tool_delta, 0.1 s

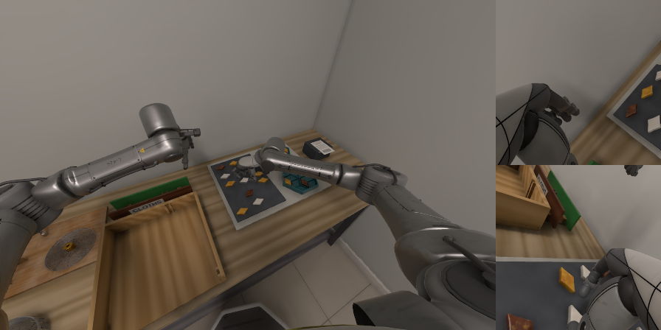R -16 596 523, -5 100 1, -95 -5 32, 20, tips 16 25 122, 17 77 123, 7 47 80, -11 43 71. L -230 419 491, 0 100 0, 18 0 -98, 104, tips 9 10 133, 25 -112 135, 6 -113 135, -11 -113 131. Camera 658, 0 69 72, 100 0 0

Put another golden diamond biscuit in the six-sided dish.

R517544509503499507501t500500500i500500500m500500499r500500500 L500500500500500500500
